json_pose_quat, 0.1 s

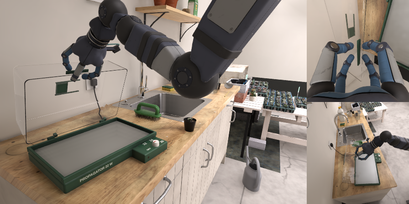R 569 163 293, 73 21 -65, -64 56 -53, 36, tips 0 -25 147, 26 0 147, 1 27 148, -25 0 146. Base. Camera -109 329 388, 78 -55 -29, -57 -82 3
{"arm": {"position": [0.569, 0.163, 0.293], "rotation": [0.403, -0.460, 0.784, -0.103], "gripper": 0.036, "thumb": [0.000, -0.025, 0.147], "index": [0.026, 0.000, 0.147], "middle": [0.001, 0.027, 0.148], "ring": [-0.025, 0.000, 0.146]}, "base": [0.000, 0.000, 0.000]}

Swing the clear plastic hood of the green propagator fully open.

{"arm": {"position": [0.609, 0.175, 0.299], "rotation": [0.351, -0.471, 0.804, -0.089], "gripper": 0.035, "thumb": [0.000, -0.025, 0.146], "index": [0.025, 0.000, 0.146], "middle": [0.000, 0.026, 0.147], "ring": [-0.025, 0.000, 0.147]}}
